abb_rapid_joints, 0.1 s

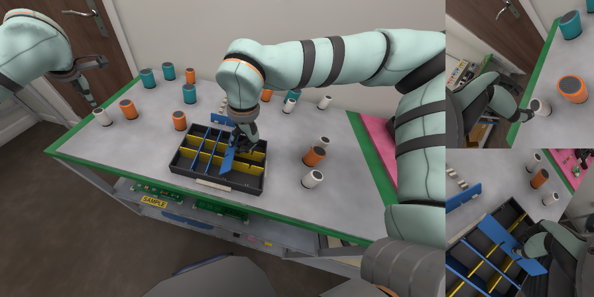R joints 118 67 -88 121 -104 110 -19, 446 -150 95, 21 39 -90, -46 -77 -44, 0, tips 12 37 104, 17 46 105, 3 46 105. L joints 93 51 -54 77 86 -112 106, 699 227 113, 0 0 -100, -87 -49 0, 42, tips 12 -12 104, 18 -67 105, 4 -67 105. Torso joints 135. Base. Head -17 38. Camera 218 -26 413, 56 -23 -80, -28 -96 8
T_ROB_R: MoveAbsJ [118.3,67.3,-88.0,120.6,-104.5,109.6,-19.3], vmax, fine, tool0;
T_ROB_R: g_MoveTo 0.0;
T_ROB_R: Set_thumb [12.3,36.6,104.2];
T_ROB_R: Set_index [17.1,45.8,105.0];
T_ROB_R: Set_middle [3.1,46.4,105.0];
T_ROB_L: MoveAbsJ [92.7,51.0,-54.0,77.3,85.9,-112.2,105.8], vmax, fine, tool0;
T_ROB_L: g_MoveTo 41.7;
T_ROB_L: Set_thumb [12.4,-12.5,103.9];
T_ROB_L: Set_index [17.7,-66.7,105.1];
T_ROB_L: Set_middle [3.5,-66.8,104.8];
Set_torso [135.4];
Set_base [0.0,0.0,0.0];
Set_head [-17.1,37.5];

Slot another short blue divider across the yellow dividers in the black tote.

T_ROB_R: MoveAbsJ [117.1,68.6,-86.7,121.7,-104.2,107.3,-18.2], vmax, fine, tool0;
T_ROB_R: Set_thumb [17.8,65.6,87.3];
T_ROB_R: Set_index [16.4,25.7,94.3];
T_ROB_R: Set_middle [4.0,35.5,99.0];
T_ROB_L: g_MoveTo 42.0;
T_ROB_L: Set_thumb [12.3,-12.2,103.9];
T_ROB_L: Set_index [17.7,-66.9,105.1];
T_ROB_L: Set_middle [3.5,-67.0,104.8];
